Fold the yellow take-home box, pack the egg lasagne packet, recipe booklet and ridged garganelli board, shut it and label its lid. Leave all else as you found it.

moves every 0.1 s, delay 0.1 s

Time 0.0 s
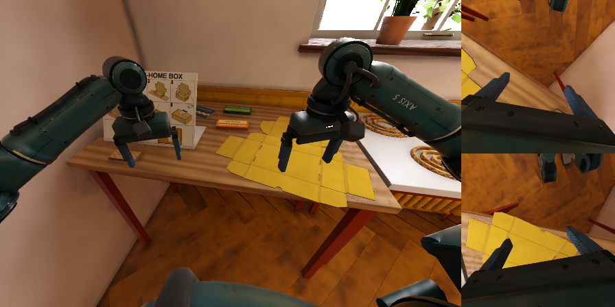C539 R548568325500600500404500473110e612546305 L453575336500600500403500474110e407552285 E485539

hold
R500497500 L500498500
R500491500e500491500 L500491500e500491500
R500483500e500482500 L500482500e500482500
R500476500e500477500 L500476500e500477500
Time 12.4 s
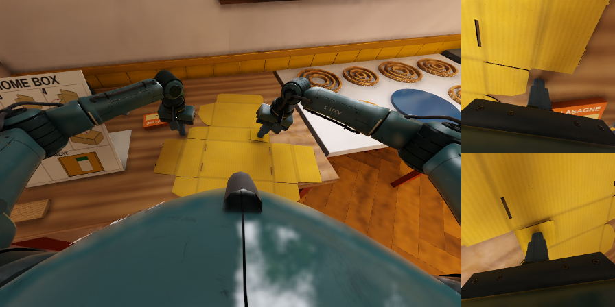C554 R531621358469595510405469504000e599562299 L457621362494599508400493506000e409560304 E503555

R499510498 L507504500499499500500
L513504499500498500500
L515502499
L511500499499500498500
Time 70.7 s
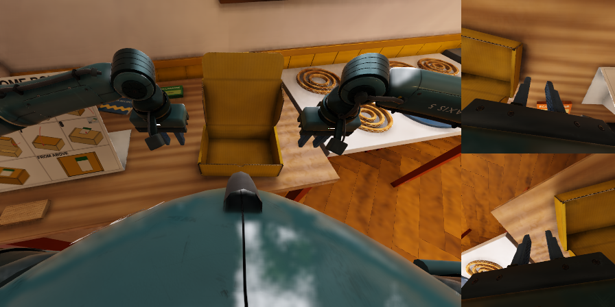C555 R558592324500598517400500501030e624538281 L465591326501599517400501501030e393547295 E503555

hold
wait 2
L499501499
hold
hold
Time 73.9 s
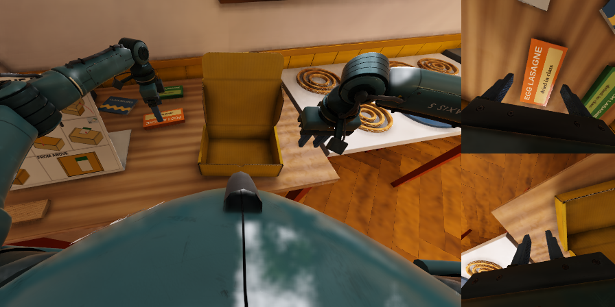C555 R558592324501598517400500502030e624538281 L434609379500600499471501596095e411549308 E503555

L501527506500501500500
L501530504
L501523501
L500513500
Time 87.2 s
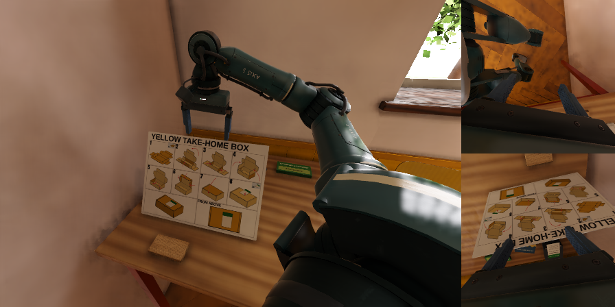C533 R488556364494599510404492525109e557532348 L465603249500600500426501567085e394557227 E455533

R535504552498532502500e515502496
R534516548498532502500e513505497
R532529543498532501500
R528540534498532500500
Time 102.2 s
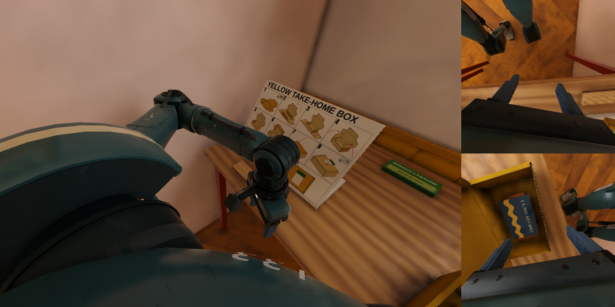C543 R609587235500600501408501460110e620535162 L522605304500600499464500593074e465554350 E545543

R492493494 L496509550501458500500
R498500499 L497509549501458500500
L497507547500458500500
L497507545500458500500
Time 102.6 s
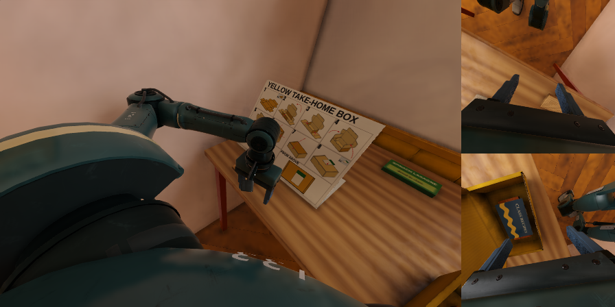C543 R605584233500600500408500460110e618533159 L521608325500600500416500554074e450553349 E545543

L497507543501458500500e488494498
L497507540501458501500e492495499
L497506537501458500500
L497506533501458500500
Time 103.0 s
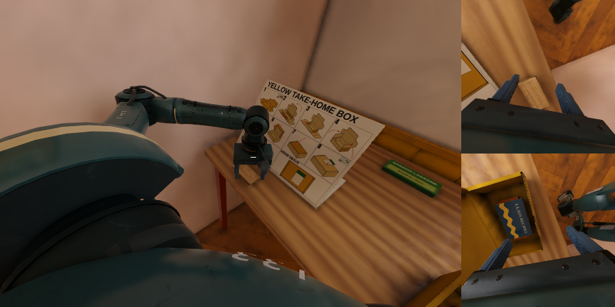C543 R605584233500600500408500460110e618533159 L519611343500600499400500494074e445551347 E545543

L498505529501460500500
L499504524500469500500
L499503519500480500500
L499502513500491500500
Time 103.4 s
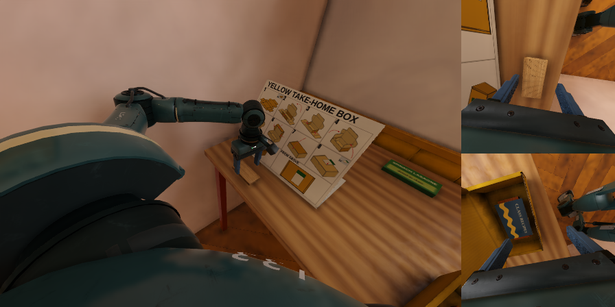C543 R605584233500600500408500460110e618533159 L518613355500600499416500446074e444552347 E545543

L499501508501497500500
L500501504
hold
hold
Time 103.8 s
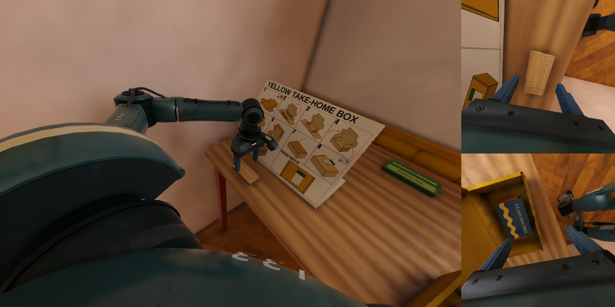C543 R605584233500600500408500460110e618533159 L518614358500600500419500441074e444552347 E545543

hold
L500509502
L499519503
L499525503
L500523501
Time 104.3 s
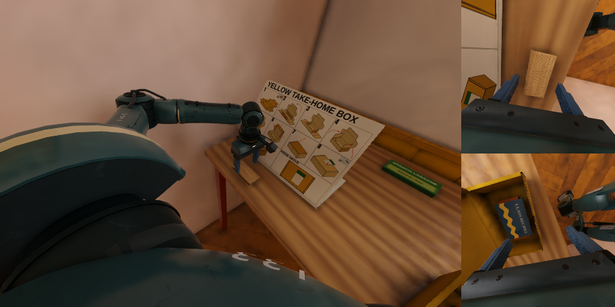C543 R605584233500600500408500460110e618533159 L518617359500600500419500441074e444553347 E545543

L501519500
L500514500
L500508500
hold
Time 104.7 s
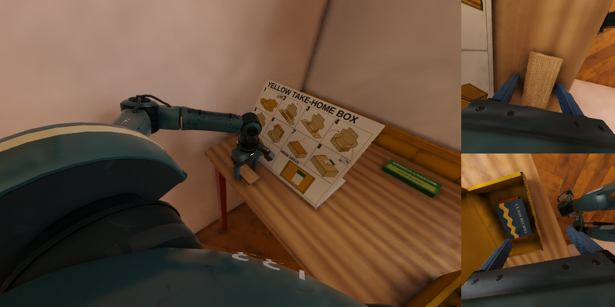C543 R605584233500600500408500460110e618533159 L518625359500600500419500441074e445556347 E545543

L499504500
L499504500499500500471
hold
hold
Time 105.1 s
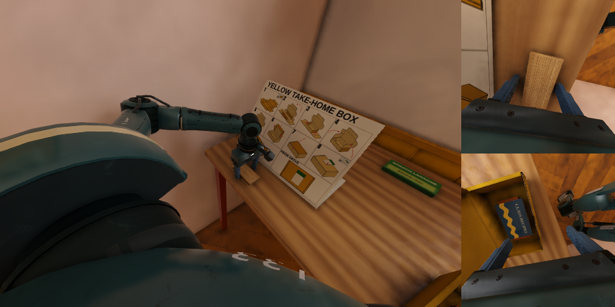C543 R605584233500600500408500460110e618533159 L518625359501600500419500441070e445556347 E545543

hold
hold
hold
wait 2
L499483498
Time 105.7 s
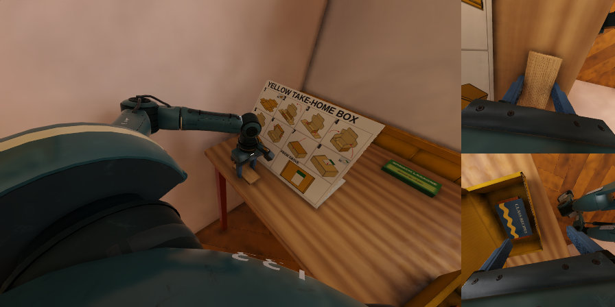C543 R605584233500600500408500460110e618533159 L518625359501600500419500441054e445556347 E545543

L500463495e496484502
L502452487
L503454477
L504459471
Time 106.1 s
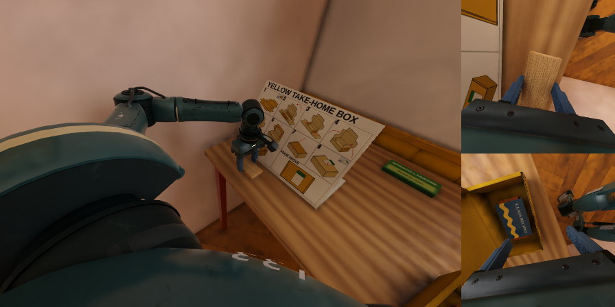C543 R605584233500600500408500460110e618533159 L518611355500600500419500441054e444552347 E545543

L504464471
L503477480
hold
hold
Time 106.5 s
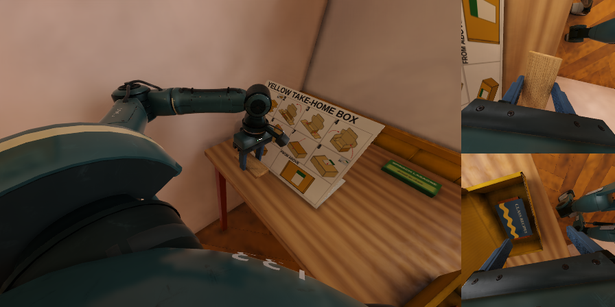C543 R605584233500600500408500460110e618533159 L519599345500600500419500441054e444548348 E545543

L500501500500500500500
hold
L500500500
B500497495
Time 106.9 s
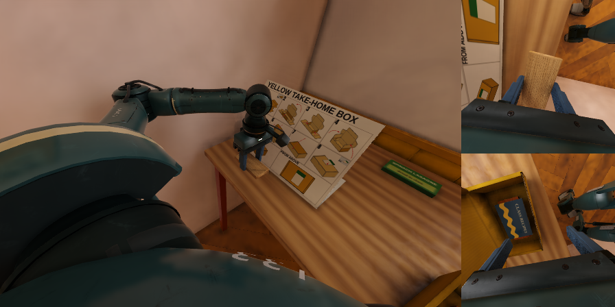C543 R605584233500600500408500460110e618533159 L520599345500600500419500441054e444548348 E545543

B499491487
B498484477
B498478469
B497472461
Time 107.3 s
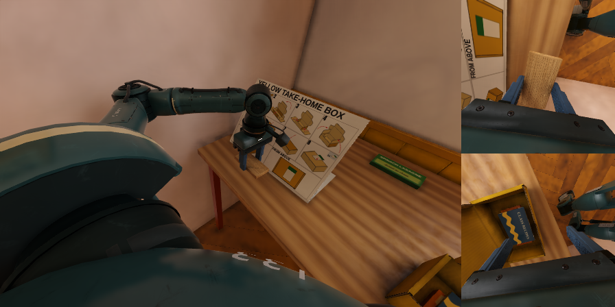C543 R605584233500600500408500460110e618533161 L520599345500600500419500441054e442548348 E545543

B496468455
B496466451
B496465450
B495465450
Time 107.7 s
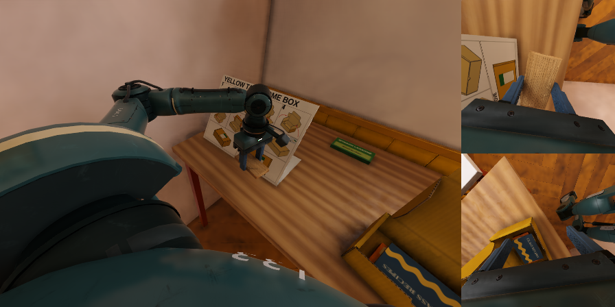C543 R605584233500600500408500460110e618533163 L520599345500600500419500441054e441548348 E545543

B495467451
B496470455
B497473461
B498478468
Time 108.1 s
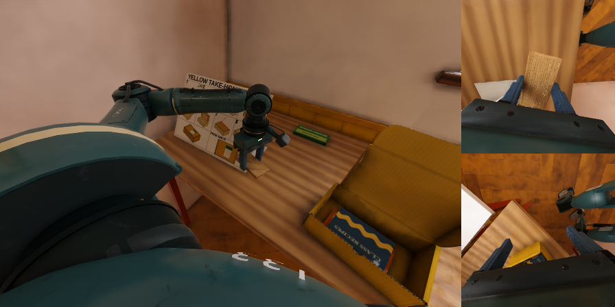C543 R605584233500600500408500460110e618534162 L519599345500600500419500441054e442548348 E545543

B498484476
B499490486
hold
hold
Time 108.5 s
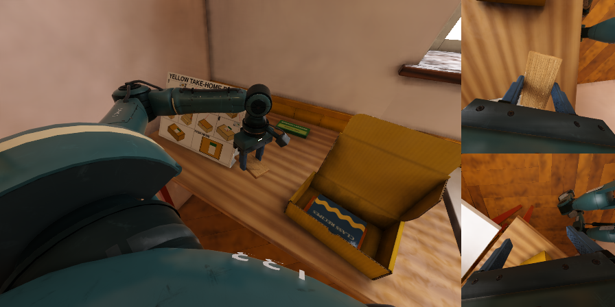C543 R605584233500600500408500460110e618534160 L520599345500600500419500441054e444548348 E545543

hold
hold
hold
hold
